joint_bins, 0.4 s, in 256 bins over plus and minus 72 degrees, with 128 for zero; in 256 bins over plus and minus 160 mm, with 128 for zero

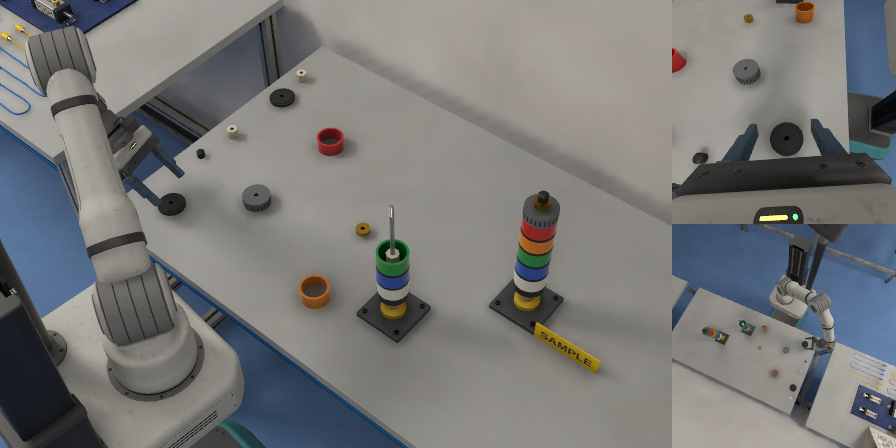R joints -67 48 99 -31 72 -23, 331 364 820, 25 -66 -71, -93 -36 0, 76. Torso joints 459. Base. Camera -240 -897 2194, 41 51 -75, 74 -67 -6

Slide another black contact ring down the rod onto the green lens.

128 131 127 128 126 129 176 128 128 128 128
